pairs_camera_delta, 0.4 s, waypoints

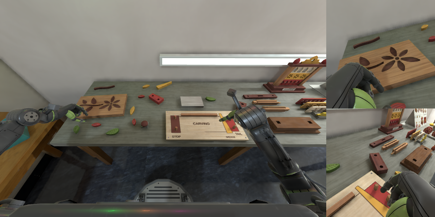R 340 46 567, -16 32 93, 92 -29 26, 47, tips 15 4 125, 15 89 126, 6 44 74, -10 40 66, -22 39 60. L -440 49 611, 40 52 76, 18 76 -62, 14, tips 16 -26 124, 16 -67 124, 6 -43 73, -10 -40 65, -21 -39 59. Base. Head 0 49. Camera 1329, 0 -66 -75

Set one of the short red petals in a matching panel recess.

R: position x=+0 y=+0 z=+0 grip=-1 thumb thumb_x=+0 thumb_y=+0 thumb_z=+0 index index_x=+0 index_y=+0 index_z=+0 middle middle_x=+0 middle_y=+0 middle_z=+0 ring ring_x=+0 ring_y=+0 ring_z=+0 little little_x=+0 little_y=-1 little_z=+0 | L: position x=-20 y=+17 z=+26 rotation rx=+0.1 ry=-0.2 rz=+0.1 grip=+7 thumb thumb_x=-1 thumb_y=+4 thumb_z=+1 index index_x=-1 index_y=-5 index_z=+1 middle middle_x=+0 middle_y=+0 middle_z=+1 ring ring_x=+0 ring_y=+0 ring_z=+1 little little_x=+0 little_y=+1 little_z=+0 | base forward=+0 left=+0 turn_left=+0.0 | head pan=+0.0 tilt=-0.1
